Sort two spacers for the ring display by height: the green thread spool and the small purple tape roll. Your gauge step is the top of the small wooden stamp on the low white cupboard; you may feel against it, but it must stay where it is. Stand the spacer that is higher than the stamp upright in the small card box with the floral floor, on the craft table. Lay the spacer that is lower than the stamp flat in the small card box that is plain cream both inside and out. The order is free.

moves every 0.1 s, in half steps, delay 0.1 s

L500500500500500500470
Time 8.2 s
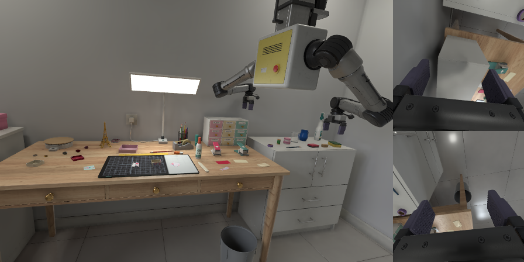C512 R721549559500600500526500403094e712508478 L614534682501600500526499403094e546497637

L504504494
L512510484
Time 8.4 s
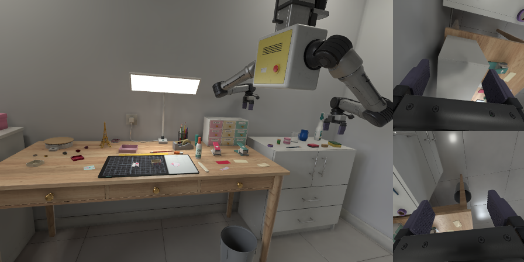C512 R721549559500600500526500403094e712508478 L614534681501600500526499403094e546497637

L527522467
L544534449500498500500
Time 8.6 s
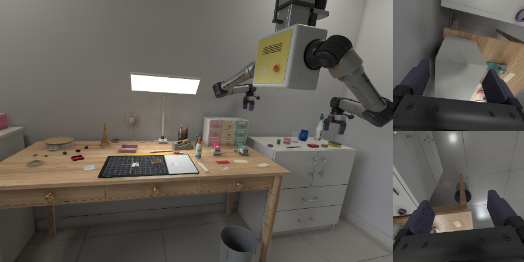C512 R721549559500600500526500403094e712508478 L616536679501600500526500403085e547498637

L556546434500496500500
L564550426
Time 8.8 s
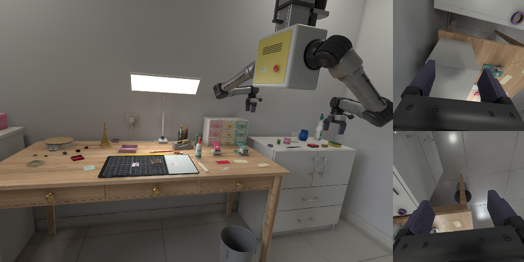C512 R721549559500600500526500403094e712508478 L622541672501600500527500404067e549501637

L566552422500498500500
L566552420500498500500
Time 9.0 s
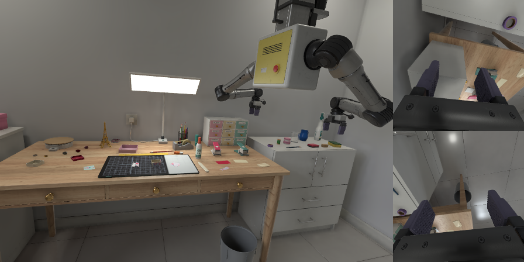C512 R721549559500600500526500403094e712508478 L629546664500600500528500404064e552505637

L566554420500496500500
L566554420
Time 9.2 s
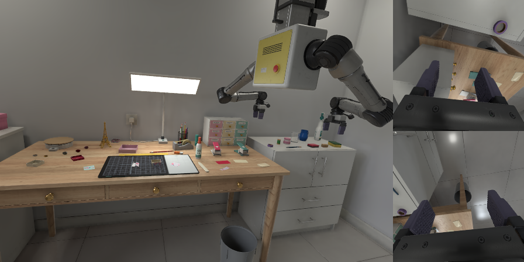C512 R721549559500600500526500403094e712508478 L636552656500600500529500404064e557509636

L564556422500498500500
L562560424500498500500e555558472
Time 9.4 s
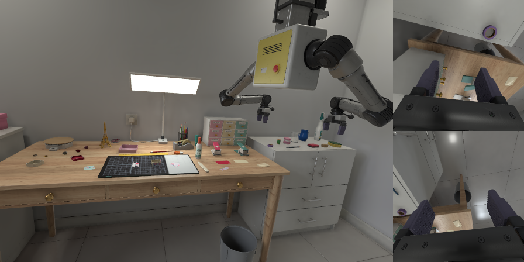C512 R721549559500600500526500403094e712508478 L643557648500600500530500405064e562514635

L558568430500496500500
L556576434
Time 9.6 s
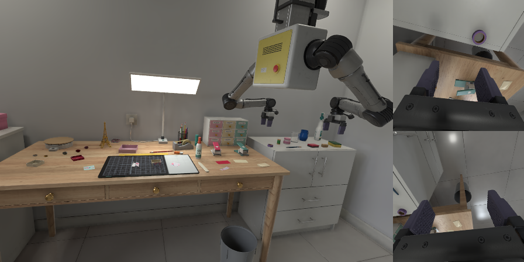C512 R721549559500600500526500403094e712508478 L649564640500600500531500405064e568520632

L544584447500498498500
L529588465500498498500
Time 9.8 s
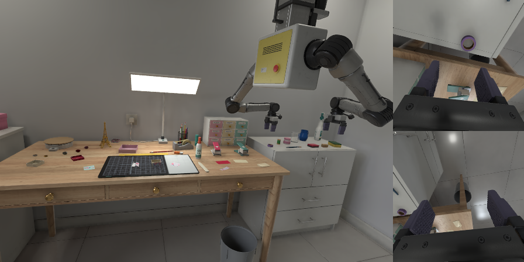C512 R721549559500600500526500403094e712508478 L654573635500600500532500405064e573525628

L515578480500498500500
L506554494500498500500
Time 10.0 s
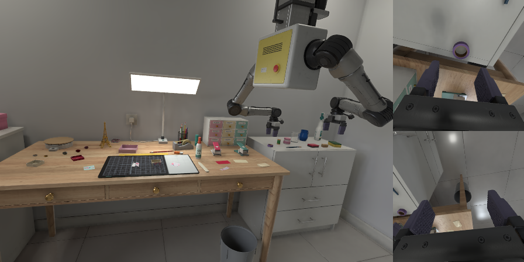C512 R721549559500600500526500403094e712508478 L656581632500600500533500405064e575528625

L500528500
L498510502
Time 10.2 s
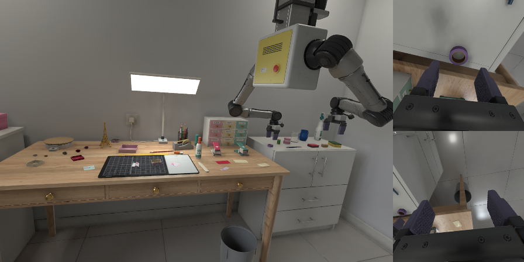C512 R721549559500600500526500403094e712508478 L656585632500600500533500406064e575529624

hold
L500500500
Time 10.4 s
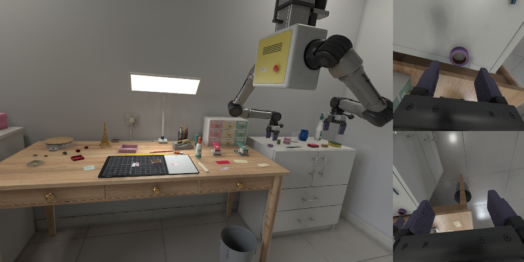C512 R721549559500600500526500403094e712508478 L656585632500600500533500406064e575529624

hold
L500508500
L502520500
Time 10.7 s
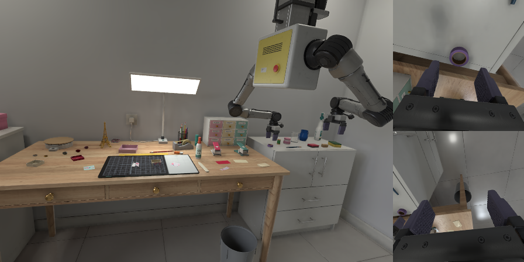C512 R721549559500600500526500403094e712508478 L656585632500600500533500406064e575529624

L504536500
L504550498
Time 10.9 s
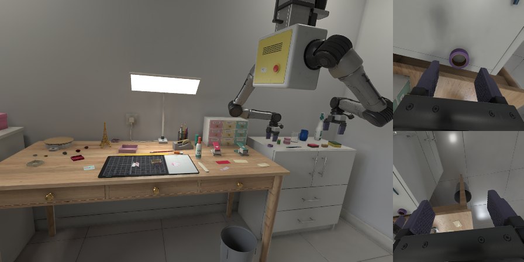C512 R721549559500600500526500403094e712508478 L656588632500600500533500406064e576529623

L502550498
L500538500
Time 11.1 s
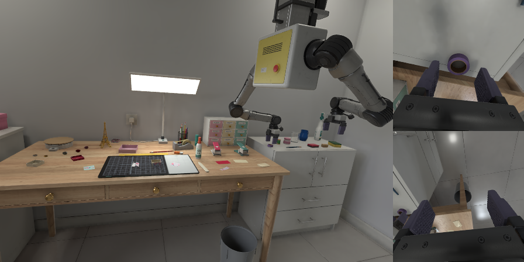C512 R721549559500600500526500403094e712508478 L657594632500600500533500406064e577530622

L500520502
hold
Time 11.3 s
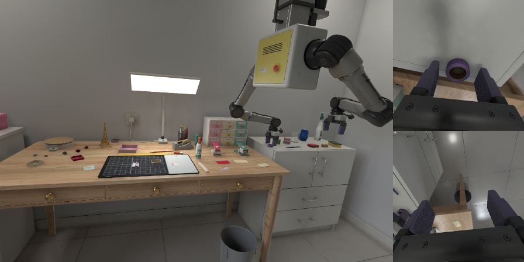C512 R721549559500600500526500403094e712508478 L657597632500600500533500406064e578531621

hold
L500500498500500500472
hold
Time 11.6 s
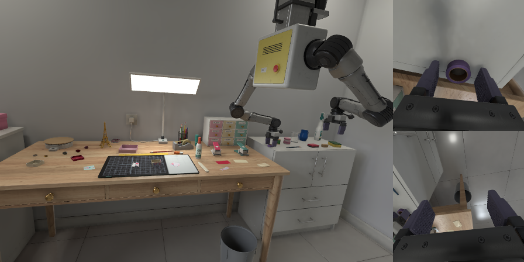C512 R721549559500600500526500403094e712508478 L657597632500600500533500406064e578531621

hold
hold
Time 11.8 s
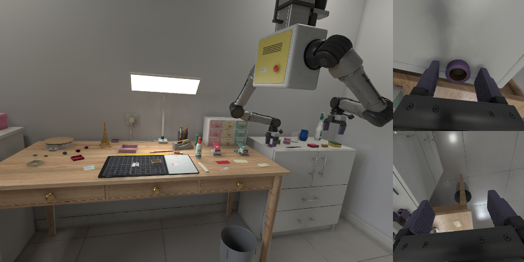C512 R721549559500600500526500403094e712508478 L657597632500600500533500406058e578531621

hold
hold
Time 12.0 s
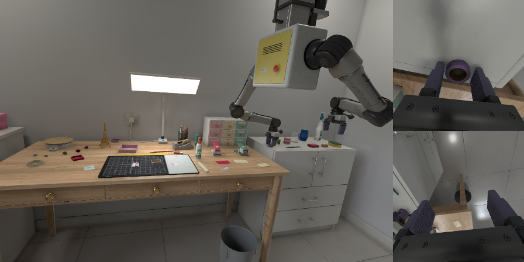C512 R721549559500600500526500403094e712508478 L657597632500600500533500406041e578531621

hold
hold
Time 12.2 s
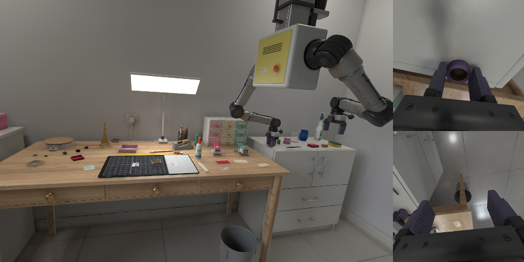C512 R721549559500600500526500403094e712508478 L657597632500600500533500406041e578531621

hold
R500500492500500498500 L500492500
R503502478500500496500 L500480500
R505506452502500490500 L500458498
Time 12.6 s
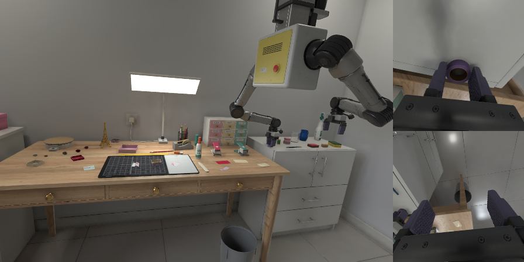C512 R721549558501600500526500403094e712509476 L657596632500600500533500406041e578531621

R508510426504500484500 L502434494
R511510402507500480500 L509420476500502500500
